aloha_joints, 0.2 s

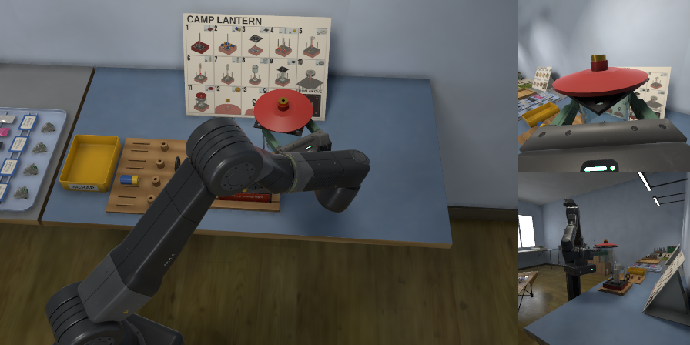R joints 37 55 66 90 89 60, 659 -168 1049, 61 79 0, 79 -61 0, 88. Torso joints 462. Camera -192 -496 2067, 55 26 -80, 39 -92 -3
[0.640, 0.954, 1.145, 1.578, 1.554, 1.040, 0.80, 0.462]

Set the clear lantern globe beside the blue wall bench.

[0.708, 0.983, 1.102, 1.610, 1.510, 1.049, 0.71, 0.462]
